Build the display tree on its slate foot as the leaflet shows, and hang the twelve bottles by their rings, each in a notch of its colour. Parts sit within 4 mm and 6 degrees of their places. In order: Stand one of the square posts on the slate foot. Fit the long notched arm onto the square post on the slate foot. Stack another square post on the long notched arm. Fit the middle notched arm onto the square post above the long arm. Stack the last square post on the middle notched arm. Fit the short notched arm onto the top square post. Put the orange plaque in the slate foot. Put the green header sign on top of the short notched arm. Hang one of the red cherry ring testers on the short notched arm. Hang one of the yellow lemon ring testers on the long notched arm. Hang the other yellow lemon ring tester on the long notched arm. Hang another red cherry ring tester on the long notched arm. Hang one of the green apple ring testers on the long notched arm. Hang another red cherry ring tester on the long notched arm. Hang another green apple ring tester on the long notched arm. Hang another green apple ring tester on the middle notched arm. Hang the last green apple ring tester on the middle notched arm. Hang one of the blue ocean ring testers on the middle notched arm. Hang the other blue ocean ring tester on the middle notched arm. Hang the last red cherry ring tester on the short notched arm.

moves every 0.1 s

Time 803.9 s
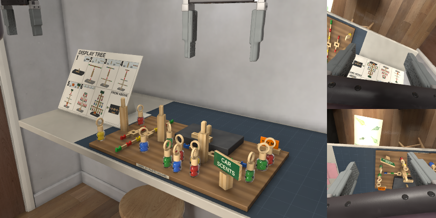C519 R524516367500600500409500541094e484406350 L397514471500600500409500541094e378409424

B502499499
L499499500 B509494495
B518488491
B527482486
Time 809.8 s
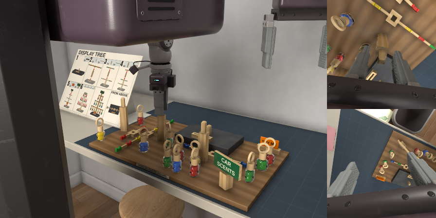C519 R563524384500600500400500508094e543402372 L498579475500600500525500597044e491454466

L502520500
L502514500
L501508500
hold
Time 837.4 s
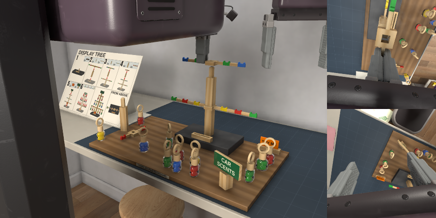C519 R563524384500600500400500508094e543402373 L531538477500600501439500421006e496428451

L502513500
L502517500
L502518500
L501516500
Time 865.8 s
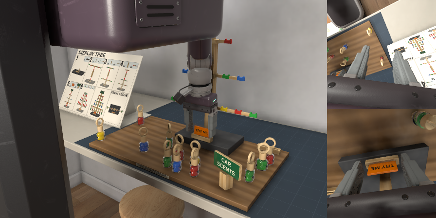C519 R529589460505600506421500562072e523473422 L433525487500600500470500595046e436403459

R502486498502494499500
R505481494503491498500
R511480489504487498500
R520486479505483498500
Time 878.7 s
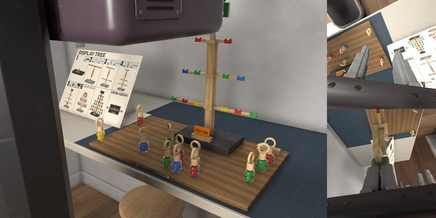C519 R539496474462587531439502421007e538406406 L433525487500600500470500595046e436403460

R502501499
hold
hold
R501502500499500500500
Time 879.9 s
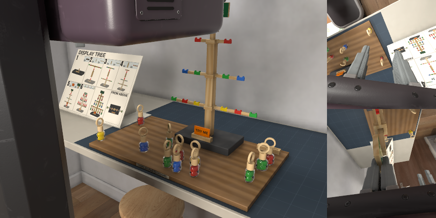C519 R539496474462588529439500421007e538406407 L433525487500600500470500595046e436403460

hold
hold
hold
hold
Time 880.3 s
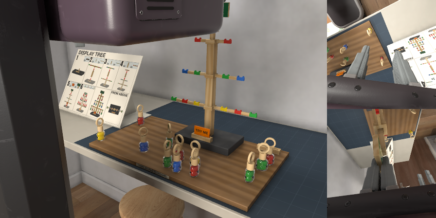C519 R538496474462588529439500421007e538406407 L433524486500600500470500595046e436403460

hold
R501503500500500499500
R501505500
R501508500500500499500
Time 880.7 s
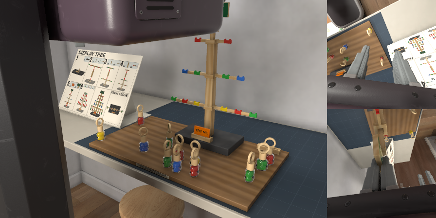C519 R538497474463588530439501421007e538406407 L433524486500600500470500595046e436403460

R502510500
R502501501500500500500
hold
R501501502
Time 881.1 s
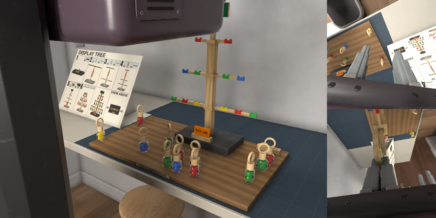C519 R538496474463588530439501421007e538406407 L433525487500600500470500595046e436403460

hold
hold
hold
hold
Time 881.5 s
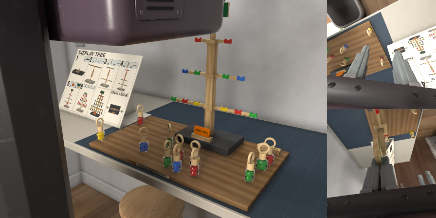C519 R538496474463588530439501421007e538406407 L433524486500600500470500595046e436403460

hold
hold
R502503500
R502505500
R503507500
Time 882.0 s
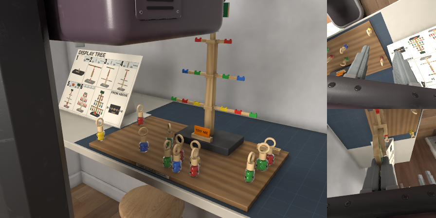C519 R538497474463588530439501421007e538406407 L433524487500600500470500595046e436403460

R503509500
R502501501
hold
hold
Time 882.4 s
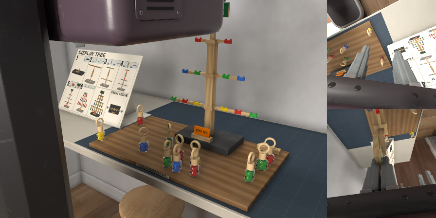C519 R539496474463588530439501421007e538406407 L433525487500600500470500595046e436403460

hold
hold
R502501499
hold
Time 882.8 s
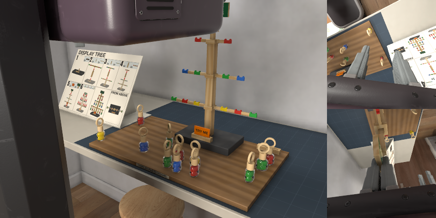C519 R539496474463588530439501421007e538406407 L433524486500600500470500595046e436403460

hold
hold
R501499499
R501498498
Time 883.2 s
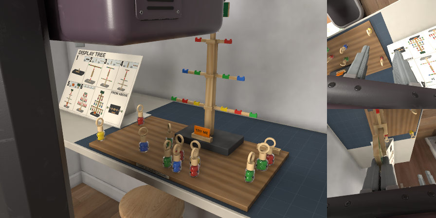C519 R538496474463588530439501421007e538406407 L433525487500600500470500595046e436403460

R500499497
R499501495499501499500
R500502496
R501504499
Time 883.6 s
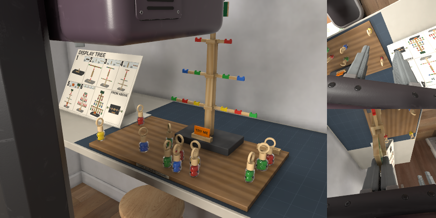C519 R538496472464589530438501422007e537404406 L433524486500600500470500595046e436403460

R502506500
R502507500
R502506500
R502506500
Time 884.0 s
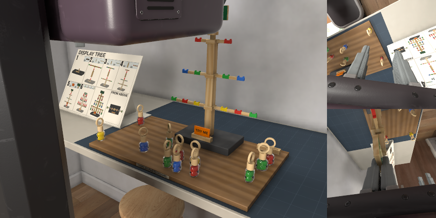C519 R538499472464589530438501422007e537406406 L433524487500600500470500595046e436403460

R502506500
R502507500
R502507500
R502506500
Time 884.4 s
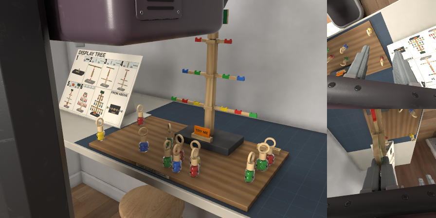C519 R538502472464589530438501422007e538407407 L433524487500600500470500595046e436403460

R502505500
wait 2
R501502500
R501502500500500500500
hold
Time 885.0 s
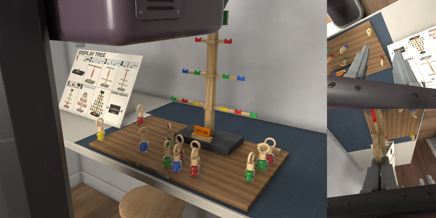C519 R538502472464588530438502422007e538407408 L433524486500600500470500595046e436403460

hold
R502500500
hold
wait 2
R501501500500500500517
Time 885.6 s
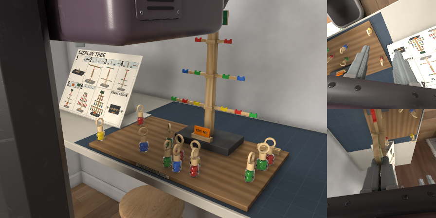C519 R538502472464589530438502422008e538407408 L433524487500600500470500595046e436403460

hold
hold
hold
R502498500
R502492500
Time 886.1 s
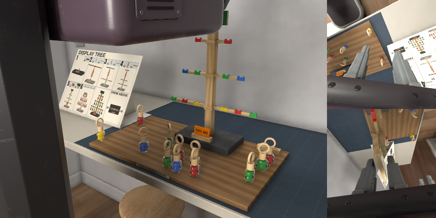C519 R538502472464589530438502422024e538407407 L433524487500600500470500595046e436403460

R502485498
R500480495
R498482490500501500500
R493494482
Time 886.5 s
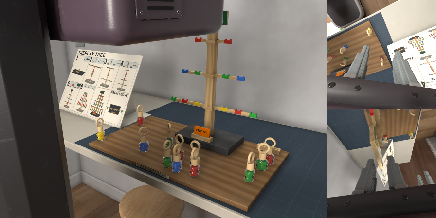C519 R537494470465589530437502422024e536402403 L433525487500600500470500595046e436403460

R488508473500501501500
R483520463500502501500
R480526455500502501500
R478528451499502501500
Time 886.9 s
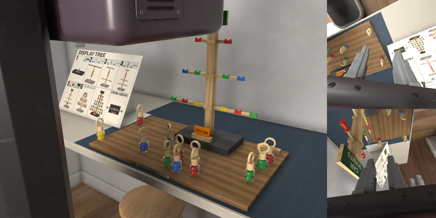C519 R529501455465588532435502424024e533398397 L433525487500600500470500595046e436403460

R478529450499502501500
R479530451500502501500
R482534454500502501500
R489540460500502501500
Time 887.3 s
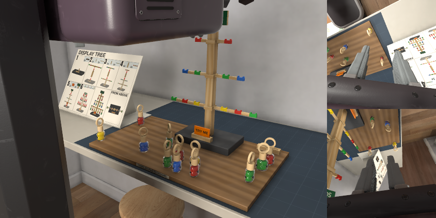C519 R520515434465588533433501426024e531400393 L433524486500600500470500595046e436403460

R499546468500503500500
R509552479500503500500
R516556488500502500500e520551511 Le498501502
R520558495500502500500
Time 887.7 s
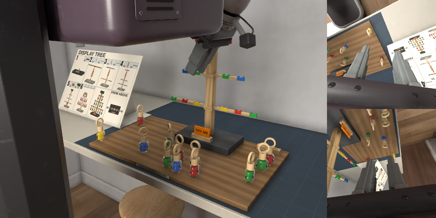C519 R521537424465587534430500428024e539419397 L433524487500600500470500595046e436403460

R518557499500502500500
R513553503500502499500
R506549507500502499500
R499543510500502499500
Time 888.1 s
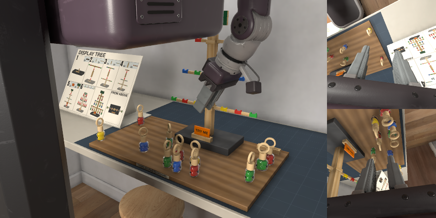C519 R526560425465587534429499430024e546441403 L433524487500600500470500595046e436403460

R495538512
R493534514
R492530513
R494522510
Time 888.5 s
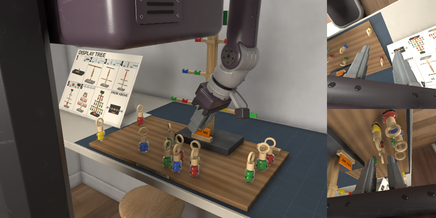C519 R522575429466587534428499431024e543456408 L433524487500600500470500595046e436403460

R496515507501501500500
R499507505
R501502502500501500500
hold
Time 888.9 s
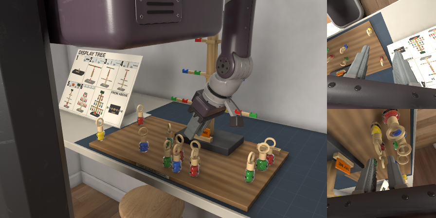C519 R521579431466587535427499431024e541460409 L433524487500600500470500595046e436403460

hold
hold
R499504504
R496510507500499500500
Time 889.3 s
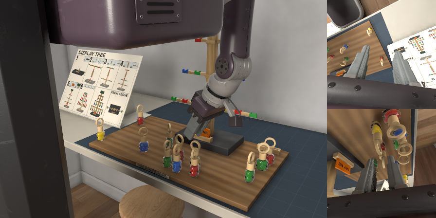C519 R520580432466587535427499432024e541461409 L433524486500600500470500595046e436403460

R493517509
R492521511
R493519508501500500500
R496514505
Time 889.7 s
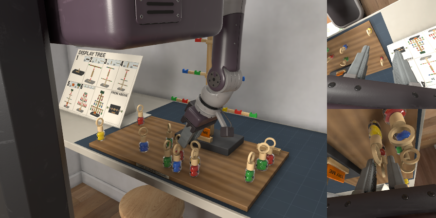C519 R516588436466587535428500431024e537469412 L433525487500600500470500595046e436403460

R499507503
hold
hold
R501501500500500500476
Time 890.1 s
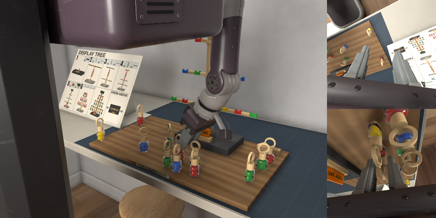C519 R516589437466587536428500431024e536470413 L433524486500600500470500595046e436403460

hold
hold
hold
R502499500
R502493500500502500500
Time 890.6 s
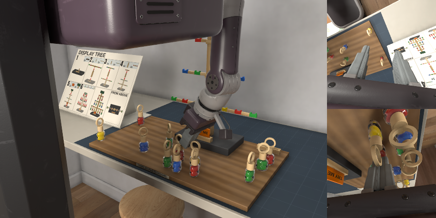C519 R516588437466587536427500431004e536470413 L433525487500600500470500595046e436403460

R502485501500506500500
R505471502500513500500e490471493 Le498501503
R508459500500519500500
R513448500500526500500
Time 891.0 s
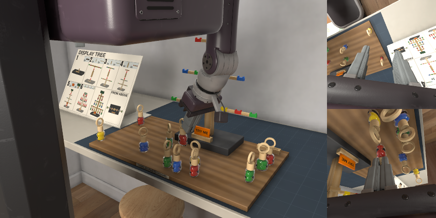C519 R518574437476587542414501449004e533458409 L433525487500600500470500595046e436402461

R517443500500531501500
R521443505500533501500
R526446511500533500500
R531449518500533500500
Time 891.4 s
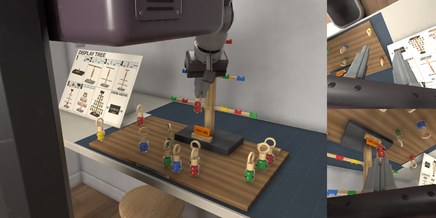C519 R527550439498587549400500495004e528434402 L433524486500600500470500595046e436403461

R536452523500533500500
R541455527500534499500
R542457529499534499500
R537461527500530499500
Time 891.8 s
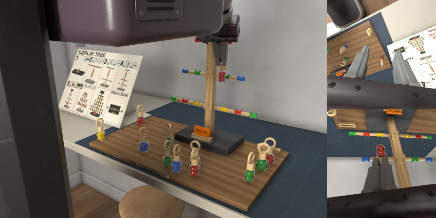C519 R542530450521587545409500542004e524419397 L433524486500600500470500595046e436403461

R531467522500525500500
R523478515500518499500
R515488509499511499500
R508495504500505499500
